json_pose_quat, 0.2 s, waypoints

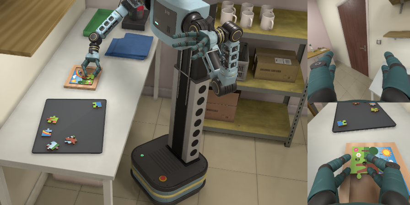R 372 -347 50, 50 61 -62, 77 -63 -1, 34, tips 19 -25 131, 19 25 131, -19 28 131, -19 -27 131. L 361 470 627, 99 -8 -7, -9 -99 -12, 112, tips 19 66 131, 19 -66 131, -19 -66 131, -19 66 131. Base. Camera 1234 1504 1381, -47 -65 -60, -83 56 4
{"right": {"position": [0.372, -0.347, 0.050], "rotation": [0.190, -0.813, -0.384, -0.394], "gripper": 0.034, "thumb": [0.019, -0.025, 0.131], "index": [0.019, 0.025, 0.131], "middle": [-0.019, 0.028, 0.131], "ring": [-0.019, -0.027, 0.131]}, "left": {"position": [0.361, 0.470, 0.627], "rotation": [0.014, -0.728, 0.074, -0.681], "gripper": 0.112, "thumb": [0.019, 0.066, 0.131], "index": [0.019, -0.066, 0.131], "middle": [-0.019, -0.066, 0.131], "ring": [-0.019, 0.066, 0.131]}, "base": [0.000, 0.000, 0.000]}

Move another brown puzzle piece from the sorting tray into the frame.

{"right": {"position": [0.373, -0.347, 0.050], "middle": [-0.019, 0.007, 0.125], "ring": [-0.019, -0.008, 0.125]}, "left": {"position": [0.361, 0.469, 0.627]}}
